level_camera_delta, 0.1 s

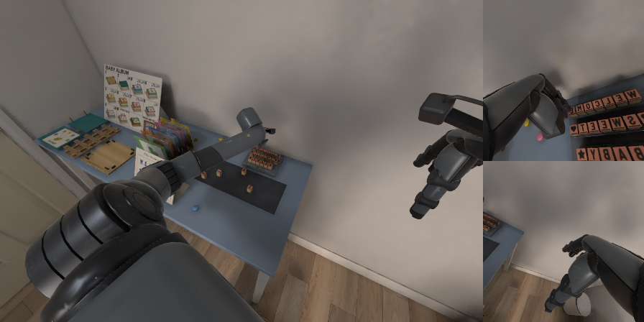R 294 240 181, 0 100 0, 65 0 76, 96, tips 17 -13 122, 29 106 123, 6 107 125, -18 107 121. L 57 563 658, 0 100 -1, -15 -1 -99, 0, tips 23 -44 81, 23 -47 124, 6 -44 75, -13 -40 67. Camera 621, 0 72 70, 100 0 0

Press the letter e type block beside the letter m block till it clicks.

R500499499500500500500 L500497500500500500500t500499500i500500500m500500500r500500500
